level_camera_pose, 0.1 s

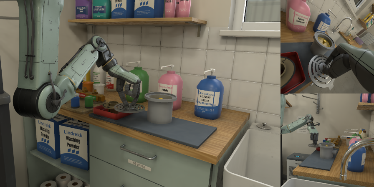R -35 257 936, 6 100 1, 100 -6 2, 2, tips 19 41 149, 22 72 150, 8 54 76, -14 51 68. Camera 1265, 1 23 97, 100 -4 0
R491564484506600501600494502002t500500500i500500500m500500500r500500500

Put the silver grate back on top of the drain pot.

R491556483506600501598494517000t502518494i502483494
